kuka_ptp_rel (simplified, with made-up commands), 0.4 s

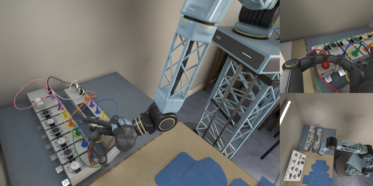R joints -32 67 -2 105 27 -57 88, 813 322 99, 90 9 -42, 9 -100 -1, 0, tips 0 -13 157, 30 120 161, 0 9 159, -30 117 164. Torso joints 691. Base. Camera 756 662 612, -22 -76 -61, -97 21 9

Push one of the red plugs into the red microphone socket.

PTP_REL {A1 0.15, A2 1.34, A3 0.13, A4 -1.04, A5 -0.11, A6 -0.29, A7 0.05}
SET_thumb({thumb_x 0.0, thumb_y 3.0, thumb_z -2.3})
SET_index({index_x 0.0, index_y -9.5, index_z 6.4})
SET_middle({middle_x 0.0, middle_y -3.4, middle_z -3.9})
SET_ring({ring_x 0.0, ring_y -7.1, ring_z 5.3})
